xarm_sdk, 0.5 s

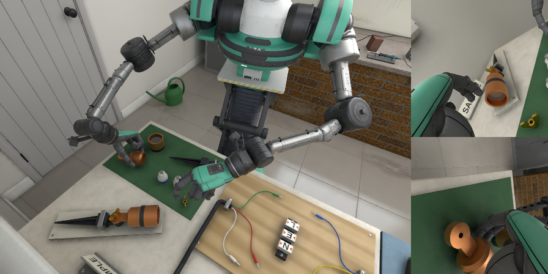R 475 -320 852, 10 51 -85, -94 -24 -26, 64, tips 15 7 125, 23 87 126, 6 86 125, -10 40 66, -21 39 60. L 583 -47 929, 35 -25 -90, -43 81 -39, 80, tips 15 1 124, 24 -94 125, 6 -94 125, -10 -41 66, -22 -39 60. Base. Camera 857 70 1481, -66 -21 -72, -33 94 3
right.set_servo_cartesian([474.8, -320.5, 851.8, -163.2, 27.1, -67.9])
right.set_gripper_position(569)
right.move_thumb(14.9, 7.2, 124.7)
right.move_index(23.4, 86.9, 125.5)
right.move_middle(6.0, 85.9, 125.1)
right.move_ring(-9.8, 40.1, 66.2)
right.move_little(-21.4, 38.9, 59.7)
left.set_servo_cartesian([582.5, -46.6, 929.2, -156.7, 10.2, -147.7])
left.set_gripper_position(706)
left.move_thumb(15.1, 0.6, 124.3)
left.move_index(23.7, -94.2, 125.4)
left.move_middle(5.8, -94.0, 125.3)
left.move_ring(-10.0, -40.5, 66.4)
left.move_little(-21.5, -39.1, 59.8)
base.move(0.0, 0.0, 0.0)

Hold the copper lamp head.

right.set_servo_cartesian([475.0, -320.2, 850.9, -163.1, 27.0, -67.9])
right.set_gripper_position(603)
right.move_thumb(14.9, 3.7, 124.1)
right.move_index(23.4, 87.0, 125.0)
right.move_middle(6.0, 88.0, 125.4)
right.move_ring(-9.8, 40.1, 66.1)
right.move_little(-21.0, 38.9, 59.7)
left.set_servo_cartesian([582.8, -46.8, 929.1, -156.7, 10.2, -147.7])
left.set_gripper_position(707)
left.move_thumb(15.3, 0.9, 124.2)
left.move_index(23.9, -93.9, 125.2)
left.move_middle(5.8, -94.2, 125.3)
left.move_ring(-10.1, -40.8, 66.4)
left.move_little(-21.3, -39.1, 59.8)
